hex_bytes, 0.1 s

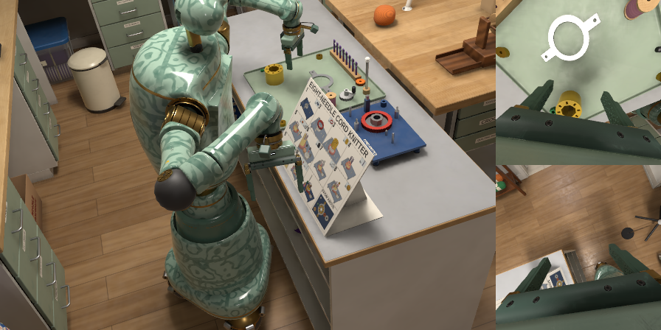R -46 958 930, 4 91 -41, -99 -1 -14, 110. L 45 1116 1785, 2 100 0, -46 1 -89, 90. Base. Camera 1241, -8 68 73, 99 12 0

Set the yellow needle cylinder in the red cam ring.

8008008008008008000006C27E28418008008002E9800800800
